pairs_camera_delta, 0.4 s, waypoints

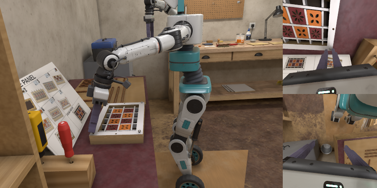R 71 -436 1637, 5 94 35, -23 35 -91, 128. L -183 125 791, -27 92 28, 20 34 -92, 18. Base. Camera 450, -5 -94 -35

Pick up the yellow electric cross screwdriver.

R: position x=+0 y=+0 z=+0 | L: position x=+38 y=-126 z=+58 rotation rx=+1.0 ry=+3.2 rz=+2.2 | base forward=+0 left=+0 turn_left=+0.0
